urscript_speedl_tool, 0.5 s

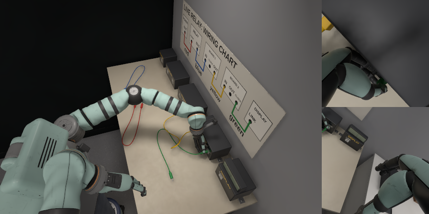R -105 588 190, 0 100 0, 100 0 -1, 81, tips 13 -10 103, 18 89 104, 3 90 105. L 195 888 470, 31 58 -75, 21 -82 -54, 8, tips 11 -28 104, 19 -49 106, 3 -48 106. Base. Camera 926, -1 76 65, 100 1 0

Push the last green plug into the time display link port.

speedl(in_tool([0.000, 0.000, 0.000, 0.00, 0.00, 0.00]), a=5) # right
rq_move(0) # right
set_thumb([0.000, 0.000, 0.000]) # right
set_index([0.000, 0.000, 0.000]) # right
set_middle([0.000, 0.000, 0.000]) # right
speedl(in_tool([0.000, 0.000, 0.000, 0.00, 0.00, 0.00]), a=5) # left
rq_move(176) # left
set_thumb([0.000, 0.016, 0.001]) # left
set_index([-0.001, -0.019, 0.001]) # left
set_middle([0.000, -0.022, 0.001]) # left
set_base([-0.001, 0.000, 0.000])
